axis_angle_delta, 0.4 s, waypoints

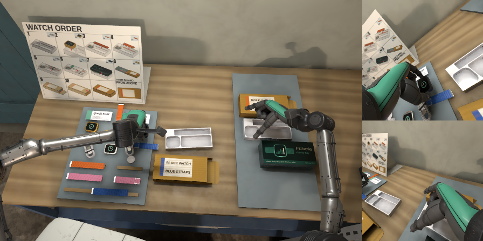R 617 -355 110, -14 62 -77, 98 20 -1, 66, tips 15 -8 124, 15 101 125, 7 43 75, -10 40 66, -22 39 60. L 584 22 67, -1 0 -100, -100 -4 1, 26, tips 16 -20 125, 15 -76 125, 6 -45 63, -10 -43 56, -22 -42 51. Base. Camera 186 -154 907, 47 4 -88, 6 -100 -2

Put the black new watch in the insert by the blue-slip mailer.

right position: 0.0 0.0 0.0; gripper: 6.5; thumb: 0.0 0.0 0.0; index: 0.0 0.0 0.0; middle: 0.0 0.0 0.0; ring: 0.0 0.0 0.0; little: 0.0 0.0 0.0
left position: -0.5 -3.3 0.1; rotation: 0.00 -0.01 -1.00 25.7; gripper: 1.1; thumb: 0.1 -1.5 -0.3; index: 0.2 1.4 -0.3; middle: 0.0 0.0 0.0; ring: 0.0 0.0 0.0; little: 0.1 0.0 0.0
base: 0.0 0.0 0.0
